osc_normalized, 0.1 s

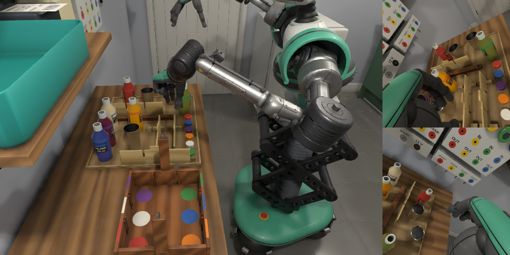R 483 -4 371, 0 0 -100, 100 0 0, 96, tips 15 -12 123, 21 106 124, 4 106 125, -13 107 122, -28 104 102. L 472 342 234, 7 -8 -99, -62 77 -10, 28, tips 15 -24 125, 24 -67 126, 6 -67 126, -10 -41 66, -22 -39 60. Base. Camera 299 1026 641, 14 -80 -58, -99 -17 0

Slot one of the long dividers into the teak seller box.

[0.000, 0.000, 0.000, 0.000, 0.000, 0.000, -1.00, 0.000, 0.000, 0.000, 0.000, 0.000, 0.000, 0.000, 0.000, 0.000, 0.000, 0.000, 0.000, 0.000, 0.000, 0.000, 0.050, 0.040, -0.085, -0.019, -0.009, -0.119, 0.62, 0.000, -0.006, 0.000, 0.000, 0.020, 0.000, 0.000, 0.017, 0.000, 0.000, 0.000, 0.000, 0.000, 0.000, 0.000, 0.000, 0.000, 0.000]
